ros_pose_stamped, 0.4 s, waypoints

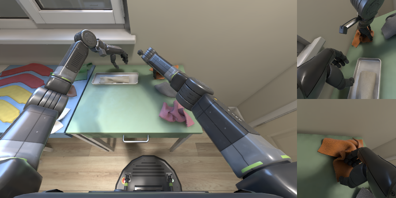R 698 -68 777, -2 2 -100, 70 -72 -2, 42, tips 15 18 125, 21 75 125, 4 75 125, -13 75 122, -28 77 110. L 681 169 883, 9 -11 -99, -63 76 -14, 45, tips 15 -17 124, 21 -77 125, 4 -77 125, -13 -78 122, -27 -80 109. Base. Head 0 48. Camera 130 2 1290, 58 0 -82, 0 -100 0
right_pose: {position: {x: 0.6977, y: -0.0680, z: 0.7772}, orientation: {x: -0.927, y: -0.376, z: 0.005, w: 0.010}}
right_gripper: {position: 0.0418}
right_thumb: {thumb_x: 0.0147, thumb_y: 0.0181, thumb_z: 0.1247}
right_index: {index_x: 0.0209, index_y: 0.0749, index_z: 0.1253}
right_middle: {middle_x: 0.0040, middle_y: 0.0750, middle_z: 0.1249}
right_ring: {ring_x: -0.0127, ring_y: 0.0755, ring_z: 0.1215}
right_little: {little_x: -0.0275, little_y: 0.0775, little_z: 0.1095}
left_pose: {position: {x: 0.6814, y: 0.1694, z: 0.8827}, orientation: {x: -0.339, y: 0.938, z: -0.066, w: 0.024}}
left_gripper: {position: 0.0454}
left_thumb: {thumb_x: 0.0149, thumb_y: -0.0168, thumb_z: 0.1241}
left_index: {index_x: 0.0211, index_y: -0.0770, index_z: 0.1251}
left_middle: {middle_x: 0.0041, middle_y: -0.0774, middle_z: 0.1252}
left_ring: {ring_x: -0.0127, ring_y: -0.0781, ring_z: 0.1220}
left_little: {little_x: -0.0275, little_y: -0.0801, little_z: 0.1094}
base: {forward: 0.0000, left: 0.0000, turn_left: 0.000}
head: {pan: 0.001, tilt: 0.837}

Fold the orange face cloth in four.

right_pose: {position: {x: 0.6994, y: -0.0700, z: 0.7732}, orientation: {x: -0.927, y: -0.375, z: 0.007, w: 0.014}}
right_gripper: {position: 0.0144}
right_thumb: {thumb_x: 0.0165, thumb_y: 0.0396, thumb_z: 0.1201}
right_index: {index_x: 0.0209, index_y: 0.0663, index_z: 0.1240}
right_middle: {middle_x: 0.0040, middle_y: 0.0715, middle_z: 0.1239}
right_ring: {ring_x: -0.0127, ring_y: 0.0701, ring_z: 0.1215}
right_little: {little_x: -0.0276, little_y: 0.0721, little_z: 0.1095}
left_pose: {position: {x: 0.6818, y: 0.1694, z: 0.8825}, orientation: {x: -0.339, y: 0.938, z: -0.065, w: 0.024}}
left_gripper: {position: 0.0453}
left_thumb: {thumb_x: 0.0150, thumb_y: -0.0166, thumb_z: 0.1242}
left_index: {index_x: 0.0212, index_y: -0.0771, index_z: 0.1251}
left_middle: {middle_x: 0.0040, middle_y: -0.0773, middle_z: 0.1252}
left_ring: {ring_x: -0.0127, ring_y: -0.0785, ring_z: 0.1220}
left_little: {little_x: -0.0275, little_y: -0.0805, little_z: 0.1095}
base: {forward: -0.0001, left: 0.0000, turn_left: 0.000}
head: {pan: 0.003, tilt: 0.837}
